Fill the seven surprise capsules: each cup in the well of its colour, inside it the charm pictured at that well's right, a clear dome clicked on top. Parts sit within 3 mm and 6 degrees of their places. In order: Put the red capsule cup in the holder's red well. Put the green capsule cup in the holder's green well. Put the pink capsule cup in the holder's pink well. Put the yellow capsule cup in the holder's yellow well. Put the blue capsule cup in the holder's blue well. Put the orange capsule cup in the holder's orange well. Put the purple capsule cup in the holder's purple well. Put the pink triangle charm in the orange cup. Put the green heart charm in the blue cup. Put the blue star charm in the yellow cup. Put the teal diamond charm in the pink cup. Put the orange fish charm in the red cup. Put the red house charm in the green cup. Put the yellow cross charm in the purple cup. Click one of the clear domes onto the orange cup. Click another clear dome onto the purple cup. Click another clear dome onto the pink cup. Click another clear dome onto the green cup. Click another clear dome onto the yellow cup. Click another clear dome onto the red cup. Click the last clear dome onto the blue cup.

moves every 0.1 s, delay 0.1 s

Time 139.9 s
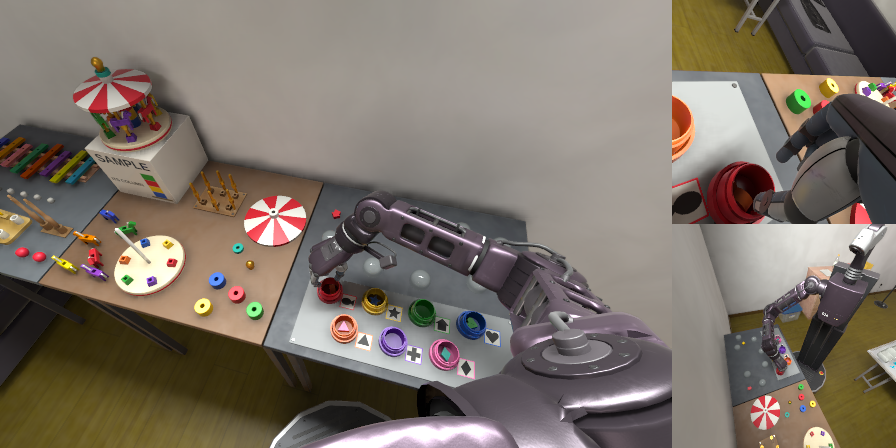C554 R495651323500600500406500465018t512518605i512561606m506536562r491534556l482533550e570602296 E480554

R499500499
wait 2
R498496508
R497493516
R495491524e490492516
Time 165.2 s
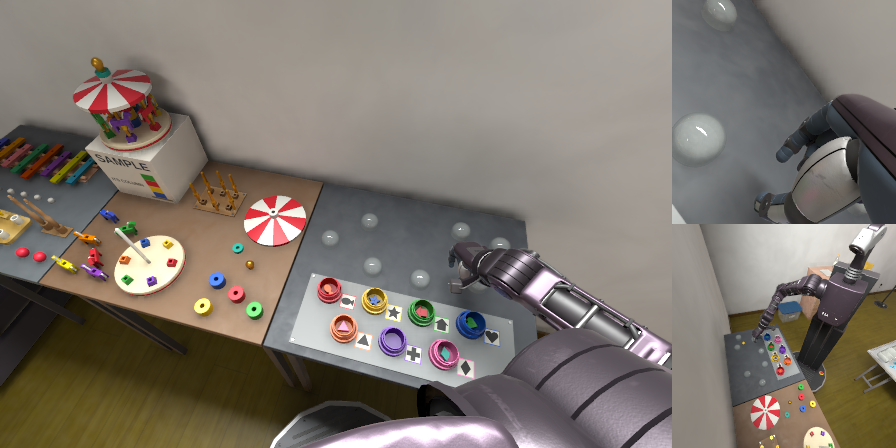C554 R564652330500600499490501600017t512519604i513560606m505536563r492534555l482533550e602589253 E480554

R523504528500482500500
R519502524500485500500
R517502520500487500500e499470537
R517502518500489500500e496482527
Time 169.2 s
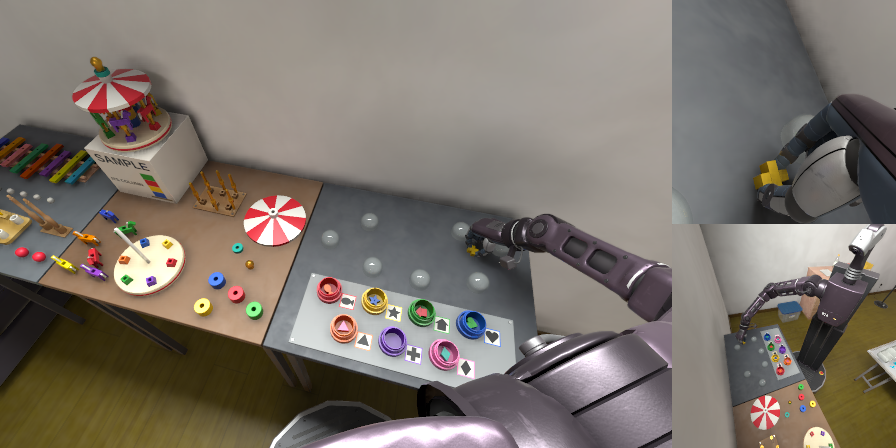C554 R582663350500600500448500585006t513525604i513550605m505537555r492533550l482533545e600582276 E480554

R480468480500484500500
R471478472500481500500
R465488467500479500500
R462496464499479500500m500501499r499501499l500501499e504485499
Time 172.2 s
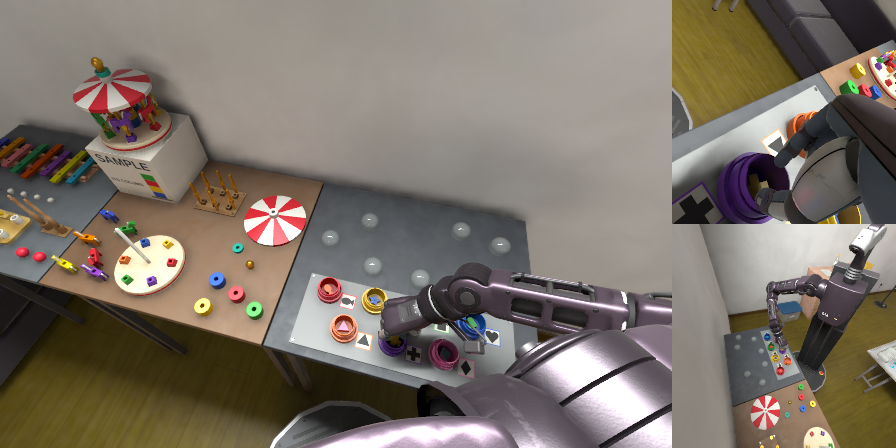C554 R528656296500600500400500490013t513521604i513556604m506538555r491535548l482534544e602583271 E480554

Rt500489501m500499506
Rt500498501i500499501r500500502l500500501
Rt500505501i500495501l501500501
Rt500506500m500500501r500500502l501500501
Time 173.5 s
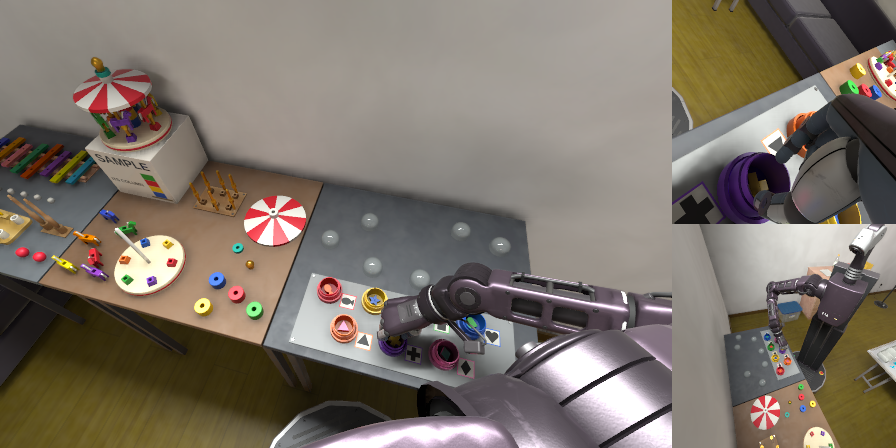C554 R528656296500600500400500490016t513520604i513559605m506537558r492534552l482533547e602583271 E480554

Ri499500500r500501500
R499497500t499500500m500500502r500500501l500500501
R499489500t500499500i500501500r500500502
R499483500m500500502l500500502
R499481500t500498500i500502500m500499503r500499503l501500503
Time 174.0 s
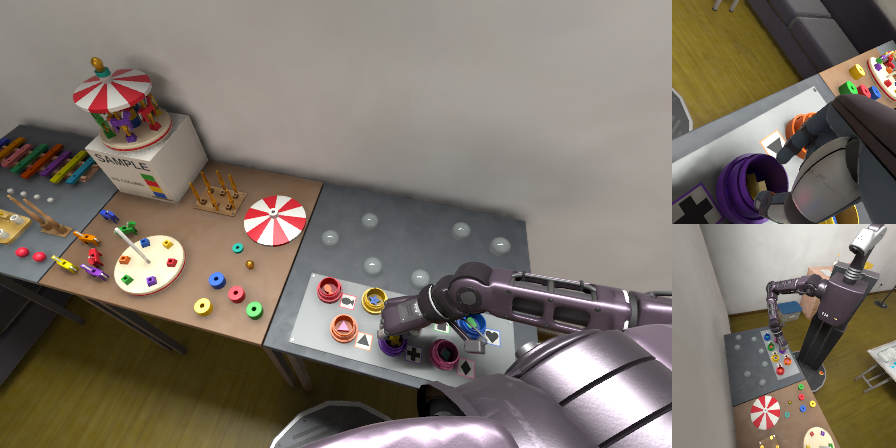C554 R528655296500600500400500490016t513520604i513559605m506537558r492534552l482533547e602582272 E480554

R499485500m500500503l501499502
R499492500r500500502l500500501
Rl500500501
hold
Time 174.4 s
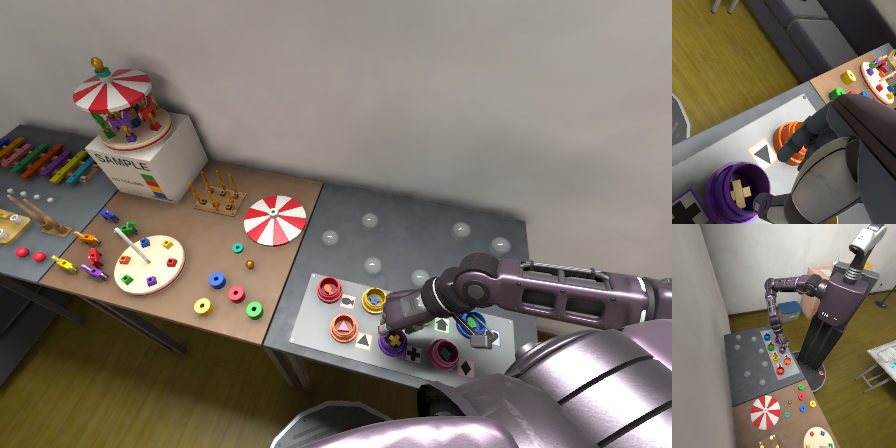C554 R528649296500600500400500490018t513518604i513561605m506537562r492534555l482533550e604577273 E480554

hold
R512512501
R523523502
R520527501
R509523500
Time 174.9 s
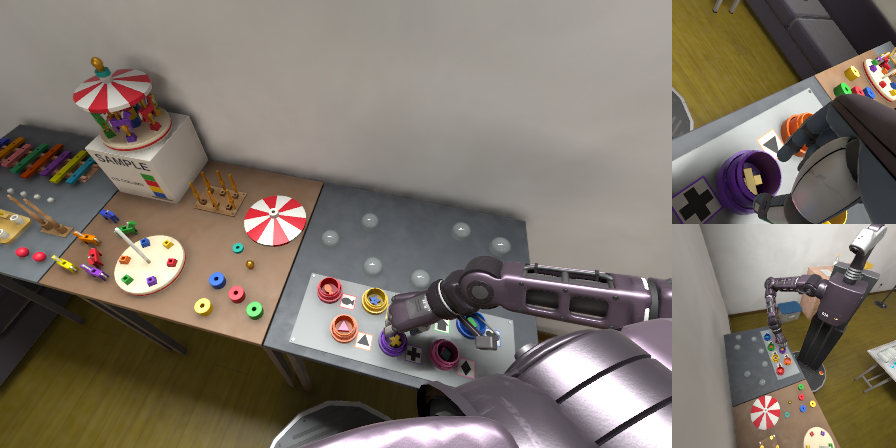C554 R532653296500600500400500490019t513518604i513561605m506537562r492534555l482533550e604576273 E480554

R500516500
R499510500500500499500
R499505500
R499503500
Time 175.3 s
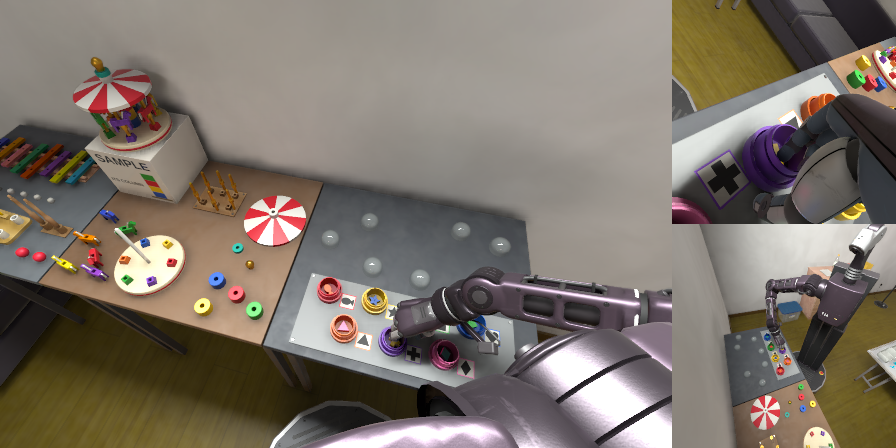C554 R534660296500600500400500490019t513518604i513561605m506537562r492534555l482533550e603580271 E480554

R497502500i500501501
R495502500
hold
R497500500i500504501
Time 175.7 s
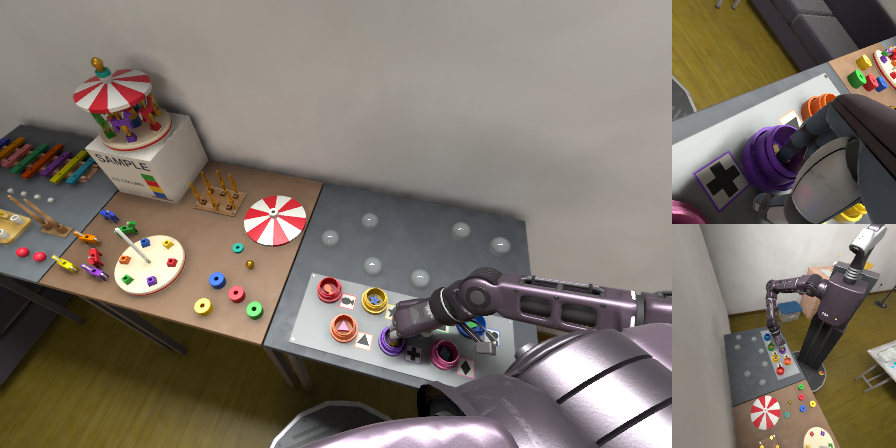C554 R534660296500600500400500490017t513518604i513558605m506537562r492534555l482533550e603581271 E480554

R499491500i499504501
R497480500i499504500
R488471499i500501500
R480470498i500499499
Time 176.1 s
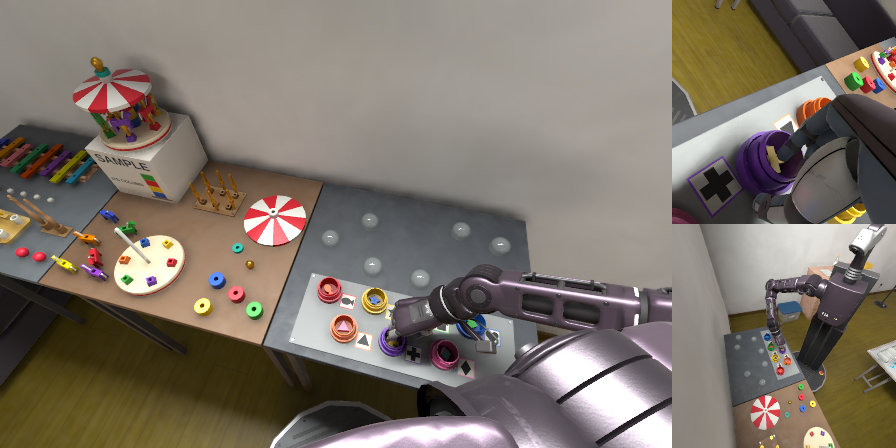C554 R533657296500600500400500490019t513518604i512562606m506537562r492534555l482533550e603579272 E480554

R483480498i500499500
Ri500499500
hold
hold
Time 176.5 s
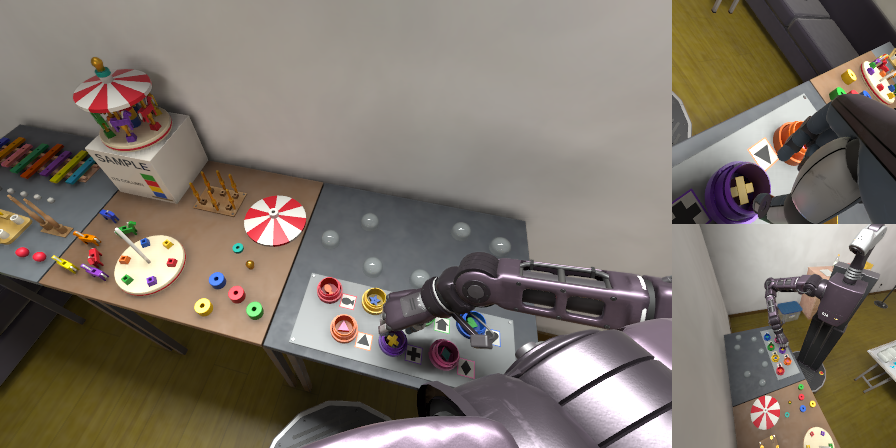C554 R528649296501600500400501490019t513518604i512562605m506537562r492534555l482533550e604577274 E480554

hold
Rt500497501i501504501m499500504
Rt500489502i501513501m499503518
Rt500480501i505520501m498520536
Rt500477498i504521498m500546537
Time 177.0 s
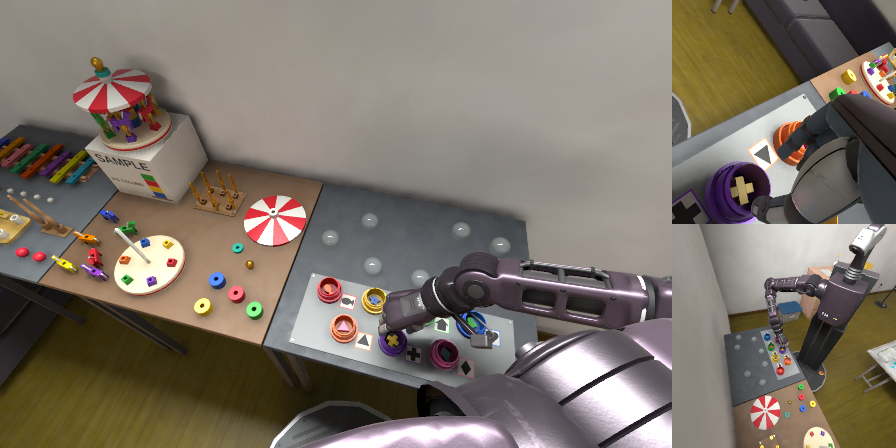C554 R528649296500600500400500490025t512514605i513567606m505537568r492534555l482533550e604577274 E480554

Ri505512498m500544523
Rt500490498i504507498m502529507
Rm501513500
Ri501503499m501508500
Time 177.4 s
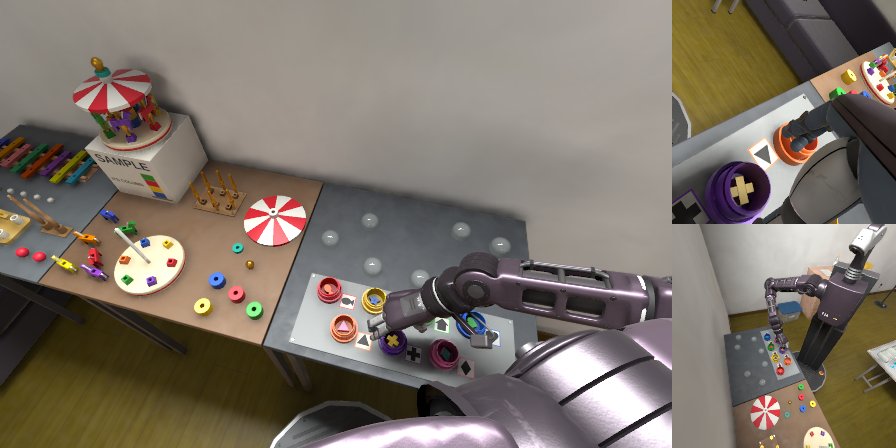C554 R528649296500600500400500490080t512491604i519586605m504582606r492534555l482533550e604577274 E480554

hold
hold
R497501512500505500500t500509502i500495501m500494500
R494502525500509500500t500510502i500490501m500489500
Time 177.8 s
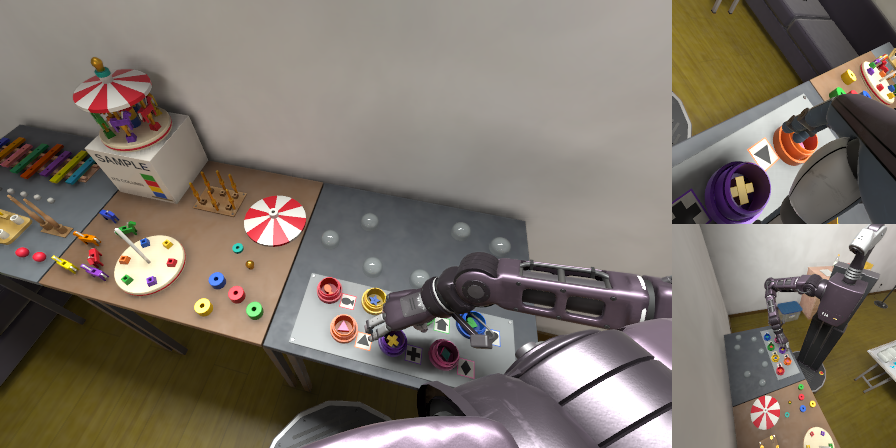C554 R528649296500600500400500490081t512489603i520589604m505590606r492534555l482533550e604577274 E480554

R492503539500514500500t500508501i500494501
R491504546500517500500t500504500i500496500m500496500e485527502
R491505551500519500500t500504500
R491505551501519500500t501515501i500492501m500494500r500500498l500500498
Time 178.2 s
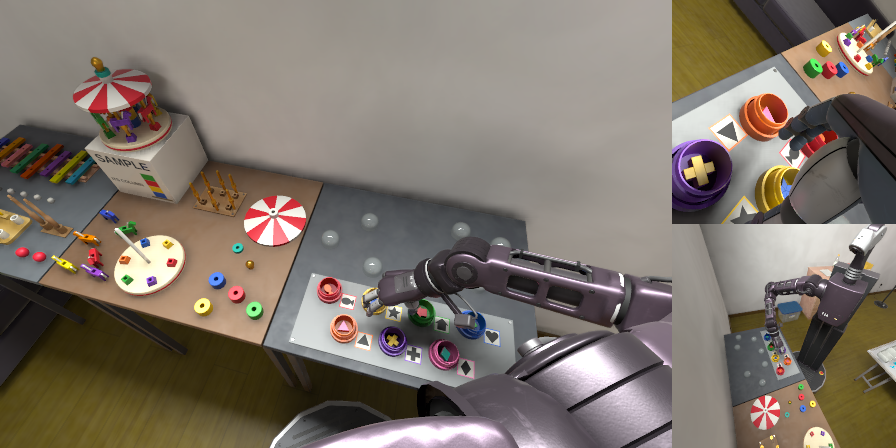C554 R525650309500600500400500507068t513499605i520581606m505579606r492534555l482533550e600585275 E480554

R491505552501519500500t500504500i500499500m500498499r500499500l500500499
R491504549501518500500t500496499i500501499m500501499r500500501l501500500
R492503543501515500500i500503499m500503500r500500501l500500501
R493503534501511499500l500500501
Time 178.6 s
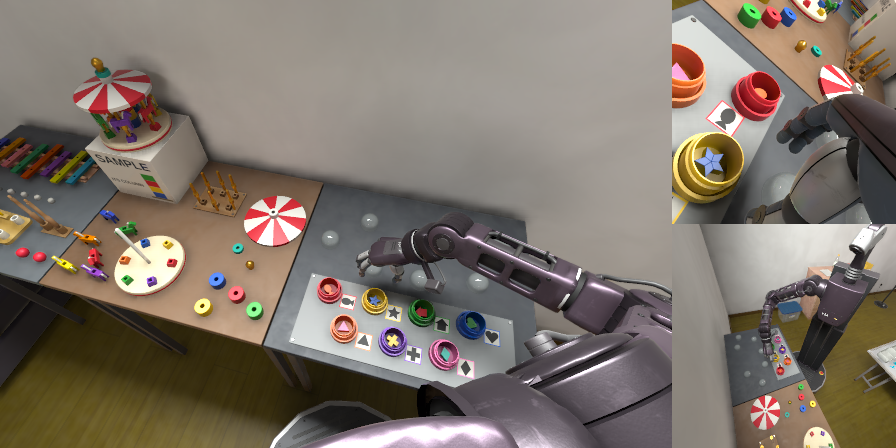C554 R522653329500600500405500532060t513505605i520577606m505577605r492533555l482533549e591595279 E480554

R496502521500507499500
hold
hold
hold
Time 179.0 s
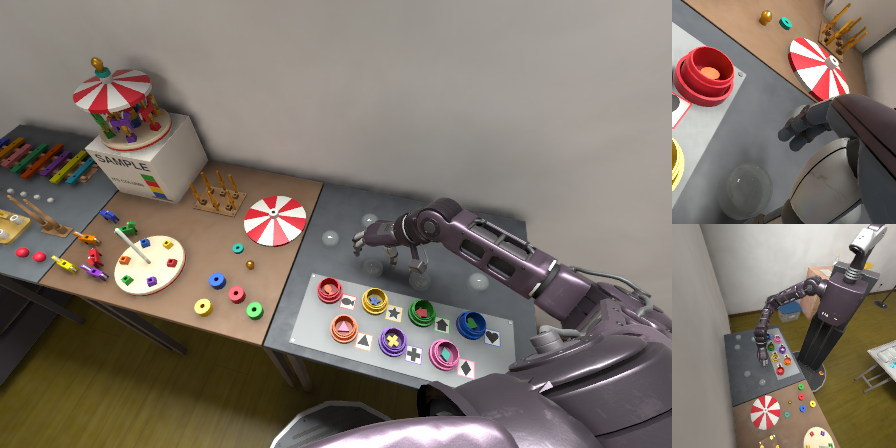C554 R521653338500600499409501542066t513500604i520579605m505579605r492534556l482533550e586599282 E480554

R499514499501499500500t500507500i500495500m500495500
R499528499
R499533499t500506500i500495500m500495500
R499525500t500506500i500495500m500495500
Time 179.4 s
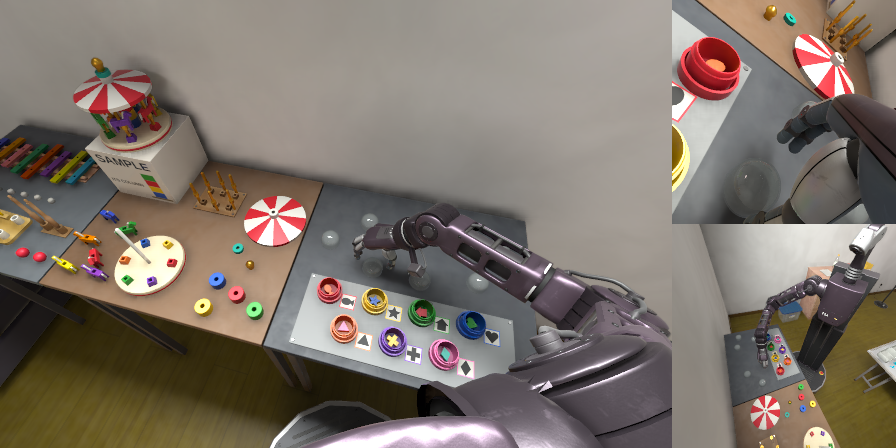C554 R521659338500600500409500541058t513505604i520575605m505575605r492534556l482533550e584600282 E480554

R499514500t500505500i500495500m500495500
Rt500505500i500495500m500495500
Rt500505500i500495500m500495500
Ri500495500m500495500
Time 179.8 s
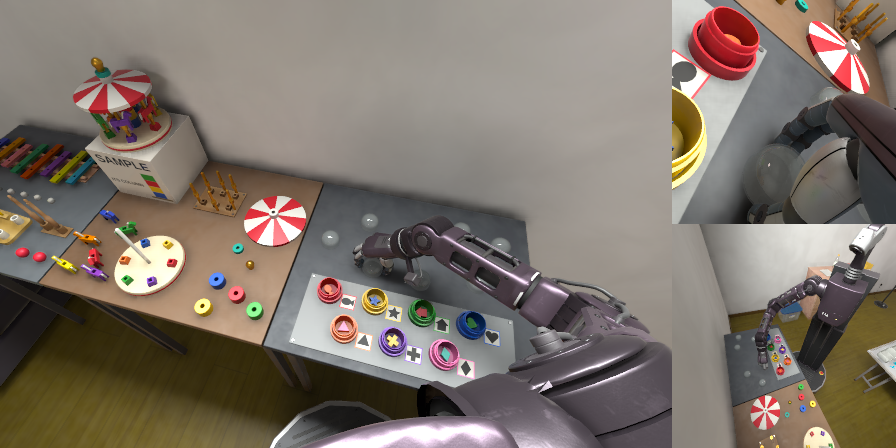C554 R521665338500600500409500541046t513510604i520569605m505570605r492534556l482533550e582603281 E480554

Rt500499500i500499500m500499500
Rt501513498i500495499m500494498r500500499l500500499
Rt502527494i499488498m500489497r500500497l501500498
Rt503536489i498483497m500484495
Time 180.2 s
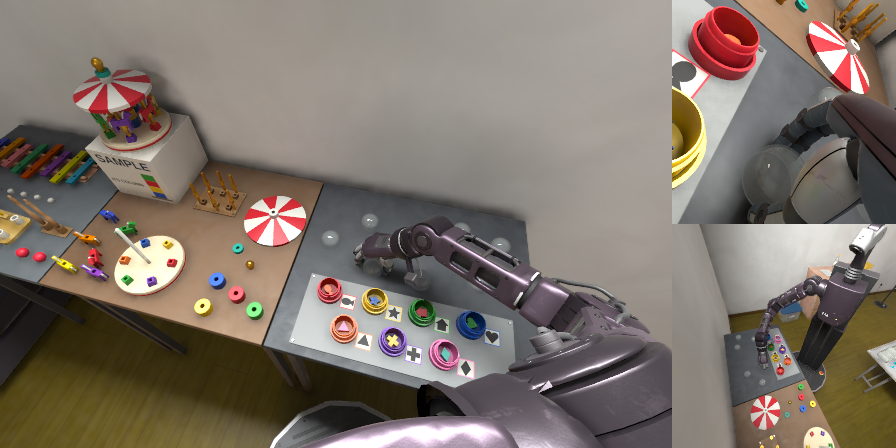C554 R521665338500600500409500541043t513511604i520567605m505567605r492534555l482533550e582603281 E480554

Rl501500498
Rt503534488i498481496m499481494r500500498l501500498
Rr500500498
Rr500500498l500500498
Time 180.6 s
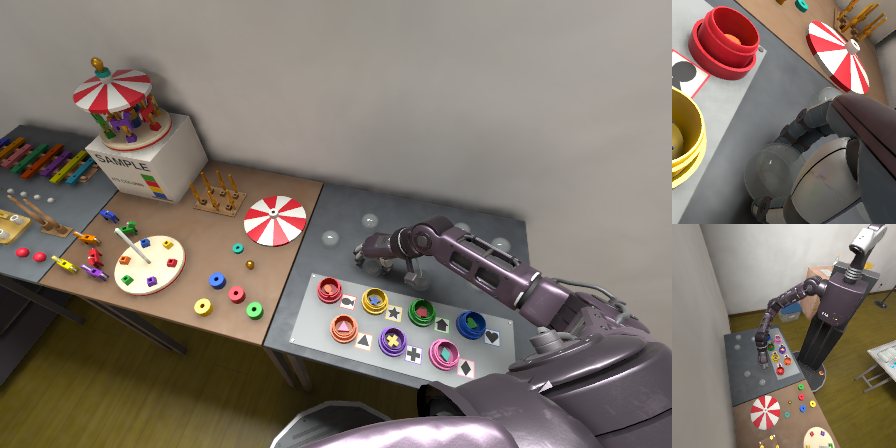C554 R521665338500600500409500541038t513516604i520566605m505566605r492534552l483533547e582603281 E480554

hold
Rr500500498l500500498
hold
R499493499
R499481497r500501498l500501499
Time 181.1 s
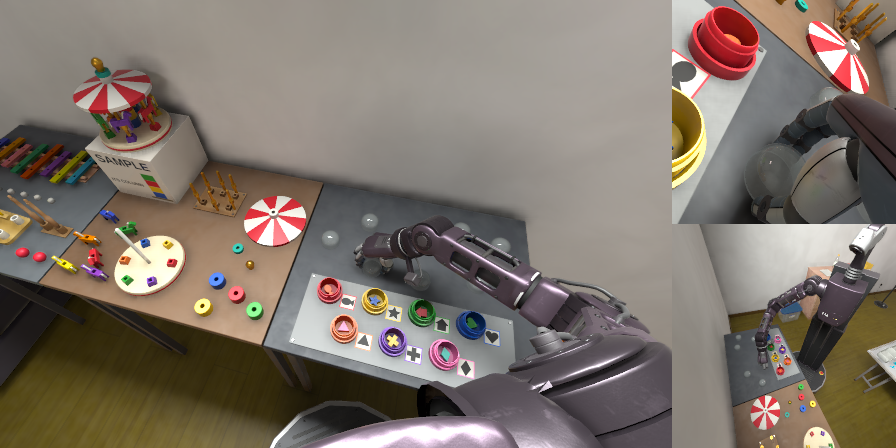C554 R521665338500600500409500541037t513516604i520565605m504566605r492533549l482533545e582603281 E480554

R496470491
R491465481
R485471468500500501500
R479482457
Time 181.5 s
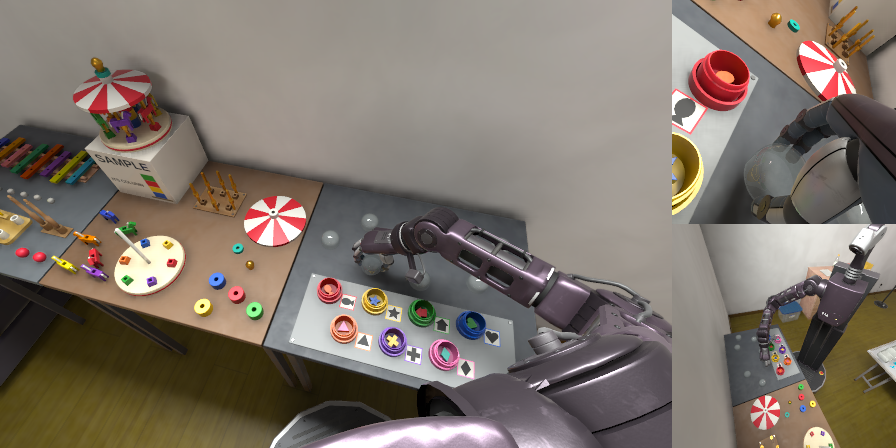C554 R518654333500600500409500541037t513516604i520565605m504566605r492534548l482534544e586600280 E480554

R476493450t502533488r499501499l500501499e502511476
R475498449500500500500
R476501450
R478502454
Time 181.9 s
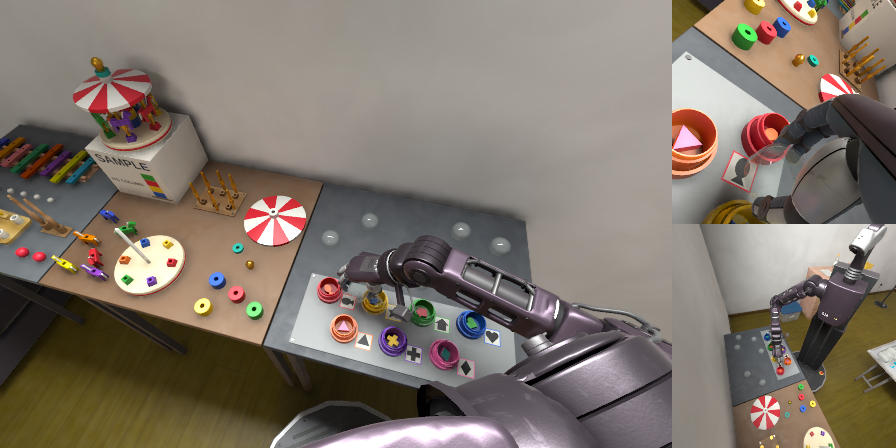C554 R510651315500600501409499541037t512516604i520565605m504566605r491535547l482535543e588602272 E480554

R482505464
R488511476
R493513488
hold
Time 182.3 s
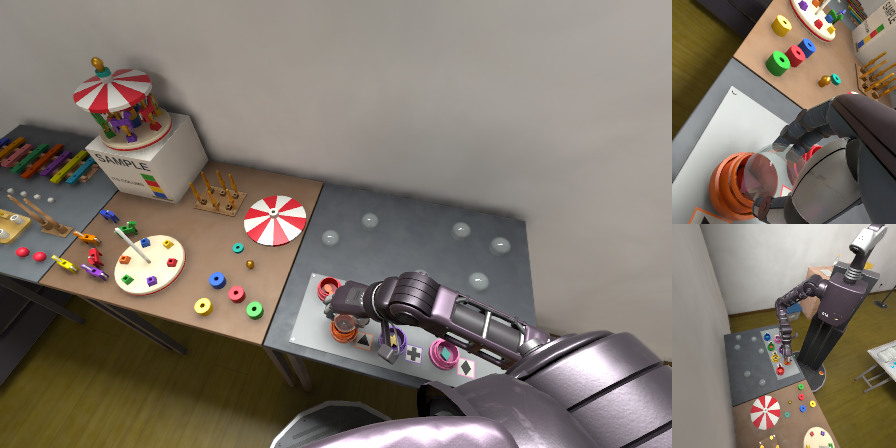C554 R504654302500600501409499541038t512515604i520565605m504566605r491535547l482535543e585608263 E480554

hold
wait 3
R499501500
R498502500
R498503499
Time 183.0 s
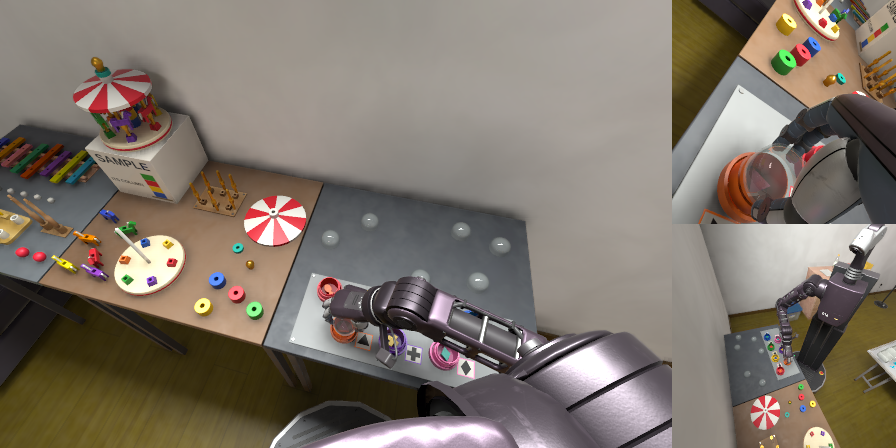C554 R504655302500600501409499541039t512514604i520565605m504566605r491535547l482535543e584608262 E480554

hold
R499502500
Rt503536488m501482495r500501500
R499501500
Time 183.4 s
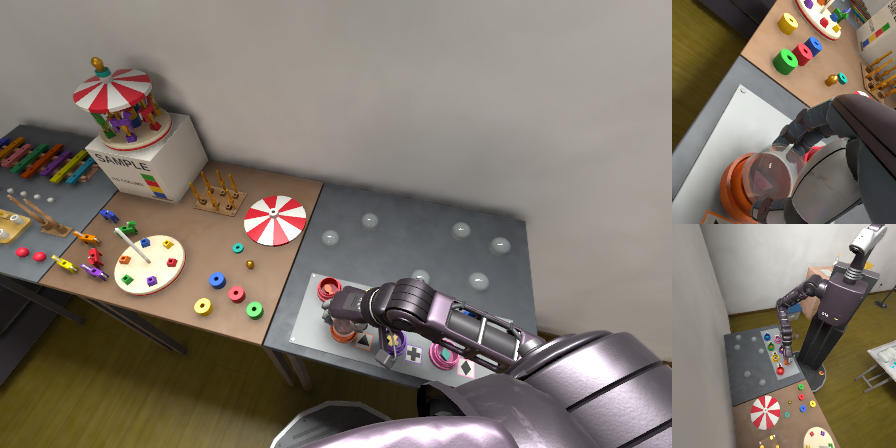C554 R503656301500600501409499541039t512514604i520565605m504566605r491535547l482535543e584609262 E480554

R499501500
hold
R499501500
R499502500
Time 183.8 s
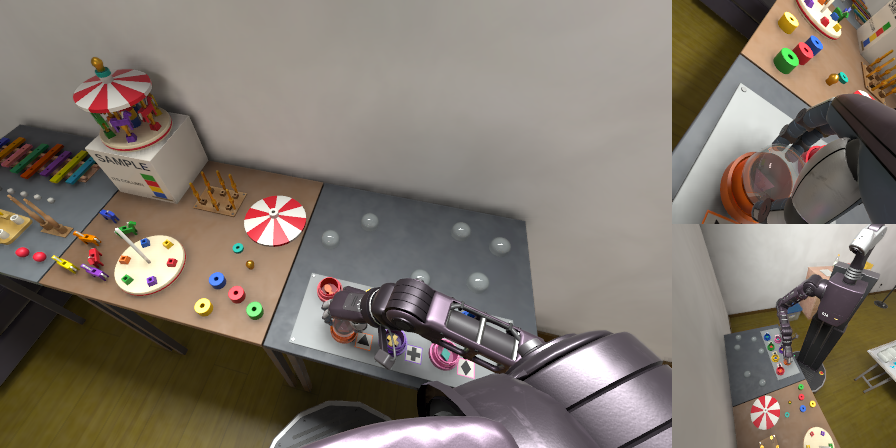C554 R503656302500600500409499541040t511514604i520565605m505566605r491536547l482535543e584609262 E480554

hold
hold
hold
R500505500t505536488
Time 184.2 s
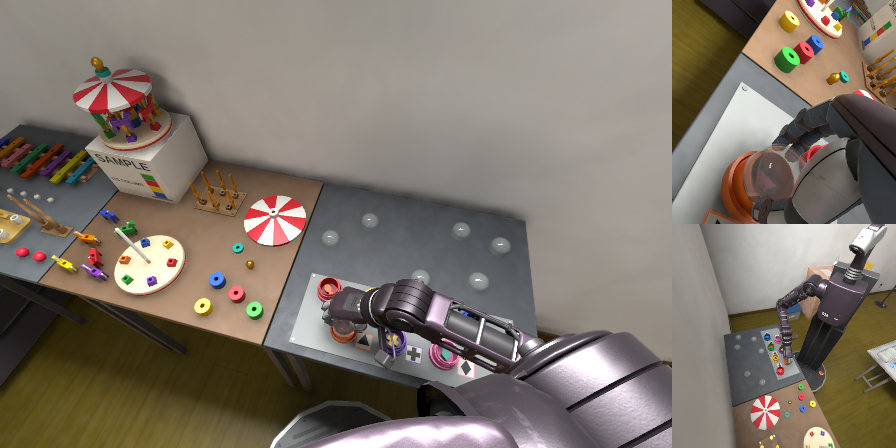C554 R503657302500600500409499541040t511514604i520565605m505566605r491536547l482535543e583609262 E480554

R500509499
R500513499
R501516499
R501516499
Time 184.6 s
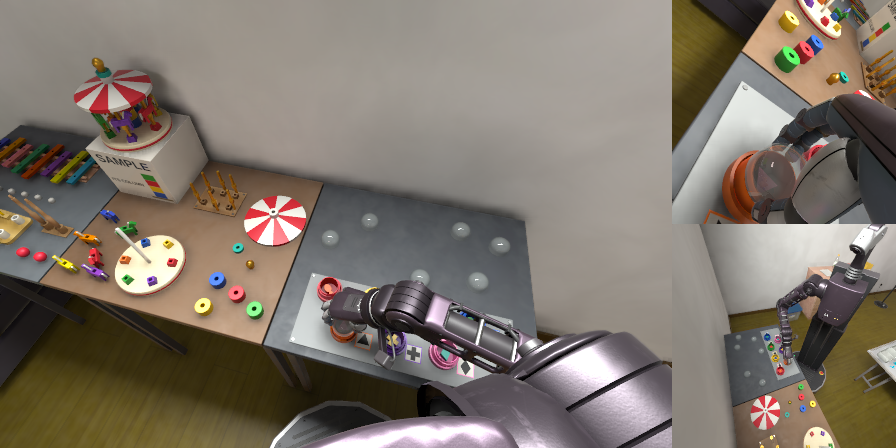C554 R503658302499600501409498541039t511513604i520565605m505566605r491536547l482535543e583609262 E480554

hold
hold
R501507499
R500501499498502499500
R499500500499511499500
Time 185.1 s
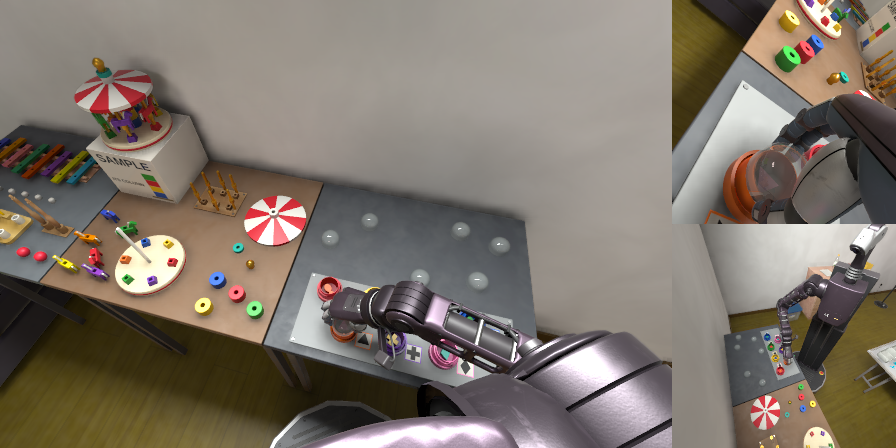C554 R503658302499600502409498541039t511514604i520565605m505566605r491536547l482535543e583609262 E480554

R499501499499519499500
R499502499500517500500
R500502499
hold
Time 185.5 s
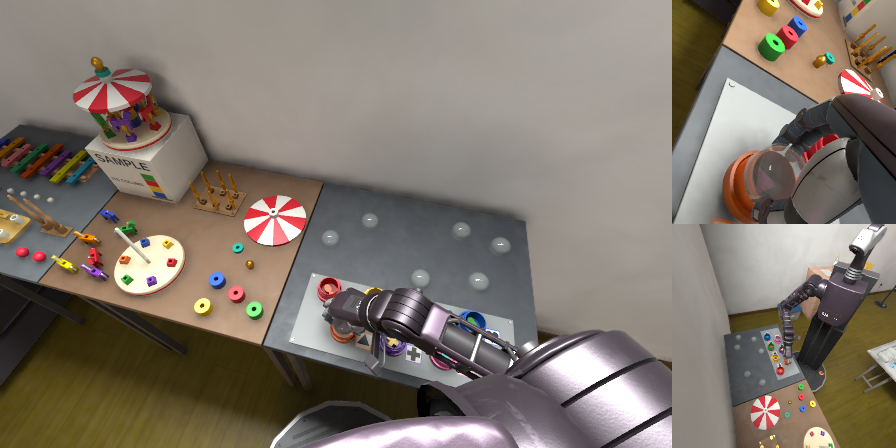C554 R503657302499600500418499557040t511514604i520565605m505566605r491536547l482535543e580613255 E480554

hold
R499501500t503528493i498486498m500486496
R499500500t501510499i499495500m500495499
Rt500499500i500501500m500501500
Rt500497500i500503500m500503500
